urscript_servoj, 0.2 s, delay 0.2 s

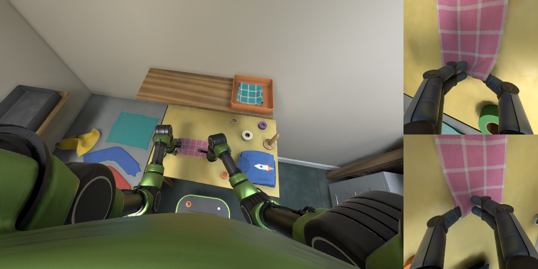R joints -30 3 80 14 -95 29, 444 0 27, 38 10 -92, 93 -5 38, 0, tips 0 -9 145, 12 8 146, -12 8 146. L joints 5 -1 84 5 -102 -13, 459 212 26, 36 -19 -91, -93 5 -37, 11, tips 0 15 145, 12 -14 146, -12 -14 146. Torso joints 751. Base. Camera 96 9 957, 45 6 -89, 13 -99 0
servoj([-0.5152, 0.0567, 1.3878, 0.2496, -1.6587, 0.4997]) # right
rq_move(255) # right
set_thumb([0.000, -0.009, 0.145]) # right
set_index([0.012, 0.008, 0.146]) # right
set_middle([-0.012, 0.008, 0.146]) # right
servoj([0.0831, -0.0241, 1.4724, 0.0888, -1.7834, -0.2281]) # left
rq_move(232) # left
set_thumb([0.000, 0.015, 0.145]) # left
set_index([0.012, -0.014, 0.146]) # left
set_middle([-0.012, -0.014, 0.146]) # left
set_torso([0.751])
set_base([0.000, 0.000, 0.0000])

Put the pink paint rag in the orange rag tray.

servoj([-0.5240, 0.0356, 1.4325, 0.2525, -1.6795, 0.5138]) # right
rq_move(204) # right
set_thumb([0.000, -0.026, 0.145]) # right
set_index([0.012, 0.024, 0.146]) # right
set_middle([-0.012, 0.025, 0.146]) # right
servoj([0.0880, -0.0483, 1.5198, 0.0879, -1.8075, -0.2310]) # left
rq_move(185) # left
set_thumb([0.000, 0.029, 0.145]) # left
set_index([0.012, -0.027, 0.146]) # left
set_middle([-0.012, -0.028, 0.146]) # left
set_base([0.000, 0.000, 0.0005])
